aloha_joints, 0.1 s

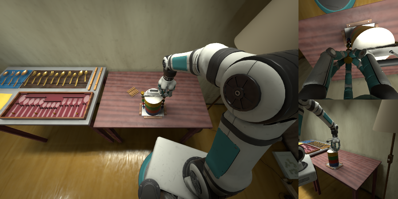R joints -32 15 113 0 51 -12, 463 250 239, 0 0 -100, 72 70 0, 18, tips 0 -18 145, 16 -6 146, 10 14 146, -9 14 145, -17 -3 146. Torso joints 654. Base. Camera 8 211 847, 51 17 -84, 32 -95 0
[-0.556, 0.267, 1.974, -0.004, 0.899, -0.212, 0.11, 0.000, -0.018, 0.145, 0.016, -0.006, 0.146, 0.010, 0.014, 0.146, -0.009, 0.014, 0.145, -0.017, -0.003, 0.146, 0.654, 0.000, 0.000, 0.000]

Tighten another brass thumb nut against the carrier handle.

[-0.556, 0.264, 1.975, -0.004, 0.902, -0.115, 0.01, 0.000, 0.001, 0.134, -0.011, 0.004, 0.126, -0.008, -0.010, 0.126, 0.007, -0.009, 0.126, 0.012, 0.003, 0.126, 0.655, 0.000, 0.000, 0.000]
